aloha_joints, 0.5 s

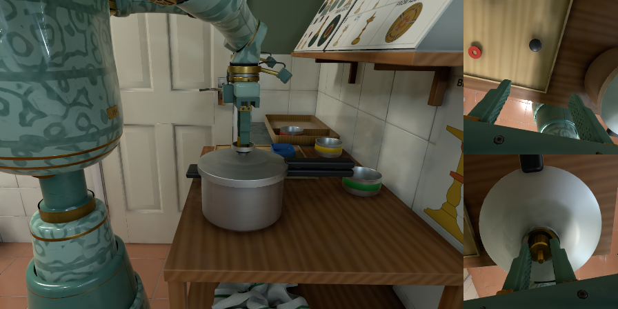R joints 85 14 -101 89 110 -93 97, 441 -27 1030, 1 -1 -100, 11 -99 1, 26. L joints 98 41 -115 103 -114 82 -143, 444 208 1050, 0 0 -100, 0 -100 0, 78. Torso joints 468. Base. Camera 415 -647 1207, 0 94 -33, 100 0 1
[1.715, 0.720, -2.002, 1.795, -1.981, 1.423, -2.492, 0.71, 1.483, 0.248, -1.755, 1.546, 1.919, -1.622, 1.697, 0.23, 0.468, 0.000, 0.000, 0.000]

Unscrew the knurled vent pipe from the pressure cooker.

[1.715, 0.720, -2.003, 1.797, -1.982, 1.423, -2.490, 0.71, 1.395, 0.258, -1.637, 1.547, 1.887, -1.749, 0.612, 0.00, 0.468, 0.000, 0.000, 0.000]
